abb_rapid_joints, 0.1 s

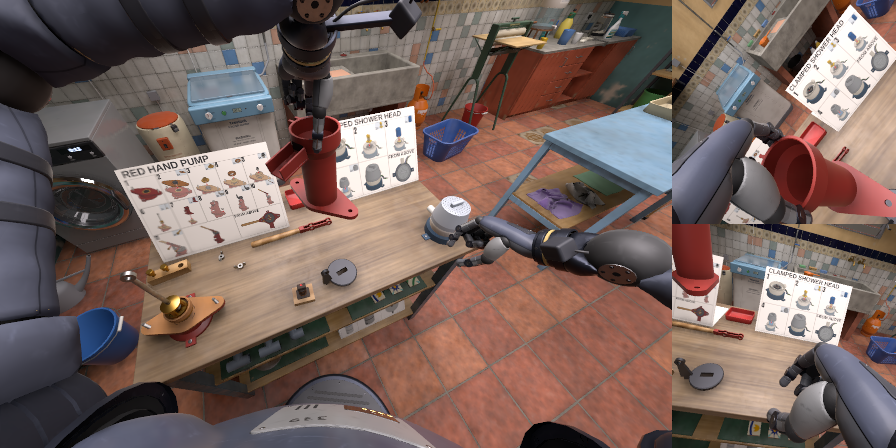R joints 51 93 -62 136 77 -31 41, 411 -232 242, 1 44 -90, 96 24 13, 17, tips 15 24 124, 15 70 125, 6 43 75, -10 40 66, -21 39 59. L joints 119 26 -88 102 81 -101 82, 515 75 447, -2 9 -100, -98 -19 0, 85, tips 16 3 125, 24 -97 126, 7 -97 125, -10 -43 56, -22 -42 51. Torso joints 790. Base. Head 5 50. Camera 129 6 647, 64 5 -77, 8 -100 0
T_ROB_R: MoveAbsJ [51.2,92.7,-62.1,136.1,77.2,-30.9,41.0], vmax, fine, tool0;
T_ROB_R: g_MoveTo 17.0;
T_ROB_R: Set_thumb [15.1,24.5,124.2];
T_ROB_R: Set_index [15.4,69.6,125.1];
T_ROB_R: Set_middle [6.3,43.4,74.6];
T_ROB_R: Set_ring [-9.8,40.3,65.7];
T_ROB_R: Set_little [-21.0,38.6,59.4];
T_ROB_L: MoveAbsJ [119.1,25.5,-88.0,102.3,81.2,-100.7,82.0], vmax, fine, tool0;
T_ROB_L: g_MoveTo 85.3;
T_ROB_L: Set_thumb [15.9,2.8,124.8];
T_ROB_L: Set_index [24.1,-97.5,125.5];
T_ROB_L: Set_middle [6.6,-97.4,125.4];
T_ROB_L: Set_ring [-10.1,-42.8,56.3];
T_ROB_L: Set_little [-22.3,-42.2,50.9];
Set_torso [789.8];
Set_base [0.0,0.0,0.0];
Set_head [4.6,49.9];

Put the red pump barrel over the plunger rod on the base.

T_ROB_R: MoveAbsJ [51.2,93.2,-62.1,136.4,77.2,-30.5,41.0], vmax, fine, tool0;
T_ROB_R: g_MoveTo 17.1;
T_ROB_R: Set_thumb [15.4,24.1,124.3];
T_ROB_R: Set_index [15.3,69.7,125.1];
T_ROB_R: Set_middle [6.2,43.5,74.7];
T_ROB_R: Set_ring [-10.0,40.0,65.3];
T_ROB_R: Set_little [-20.7,38.6,59.4];
T_ROB_L: MoveAbsJ [124.6,24.7,-92.0,100.5,85.8,-103.6,87.8], vmax, fine, tool0;
T_ROB_L: g_MoveTo 70.6;
T_ROB_L: Set_thumb [16.3,-37.7,123.5];
T_ROB_L: Set_index [22.6,-76.1,127.1];
T_ROB_L: Set_middle [6.0,-77.2,123.3];
T_ROB_L: Set_ring [-10.2,-42.9,56.2];
T_ROB_L: Set_little [-21.9,-42.3,50.9];
Set_head [4.7,49.9];
